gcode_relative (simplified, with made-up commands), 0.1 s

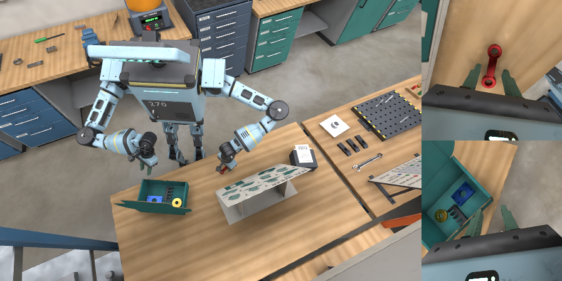R 405 -94 129, 39 -25 -89, -50 -87 2, 40. L 298 337 13, 0 0 -100, -68 -73 0, 47. Base. Camera 766 335 1151, -49 -8 -87, -10 99 -4

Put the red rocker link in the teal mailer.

T2 G91 G1 X0.0 Y0.0 Z0.0 A0.0 B0.0 C0.0 S15.4
